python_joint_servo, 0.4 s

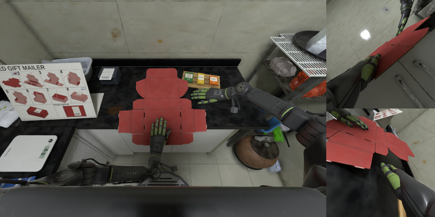R joints 55 49 -74 68 115 -42 -81, 557 -272 807, 23 3 -97, 32 94 10, 29, tips 55 104 74, 27 143 97, 4 153 102, -18 145 97, -40 121 88. L joints 20 17 -96 77 -75 -79 117, 389 9 723, 79 -6 -61, -60 13 -79, 31, tips 56 -104 73, 26 -145 95, 4 -155 100, -18 -146 96, -40 -123 85. Torso joints 454. Base. Head 0 55. Camera 92 -1 1412, 57 0 -82, 0 -100 0
right.servo_j([0.960, 0.862, -1.299, 1.187, 2.000, -0.726, -1.408])
right.gripper.move(0.029)
right.move_thumb(0.055, 0.104, 0.074)
right.move_index(0.027, 0.143, 0.097)
right.move_middle(0.004, 0.153, 0.102)
right.move_ring(-0.018, 0.145, 0.097)
right.move_little(-0.040, 0.121, 0.088)
left.servo_j([0.350, 0.297, -1.668, 1.349, -1.303, -1.379, 2.038])
left.gripper.move(0.031)
left.move_thumb(0.056, -0.104, 0.073)
left.move_index(0.026, -0.145, 0.095)
left.move_middle(0.004, -0.155, 0.100)
left.move_ring(-0.018, -0.146, 0.096)
left.move_little(-0.040, -0.123, 0.085)
torso.move(0.454)
base.move(0.000, 0.000, 0.000)
head.move(0.002, 0.960)

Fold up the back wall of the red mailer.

right.servo_j([0.870, 0.671, -1.161, 0.963, 2.210, -0.783, -1.829])
right.gripper.move(0.030)
right.move_little(-0.040, 0.123, 0.085)
left.servo_j([0.356, 0.283, -1.681, 1.302, -1.311, -1.382, 2.065])
left.gripper.move(0.029)
left.move_thumb(0.056, -0.103, 0.076)
left.move_index(0.027, -0.143, 0.097)
left.move_middle(0.005, -0.152, 0.104)
left.move_ring(-0.017, -0.143, 0.099)
left.move_little(-0.040, -0.123, 0.082)
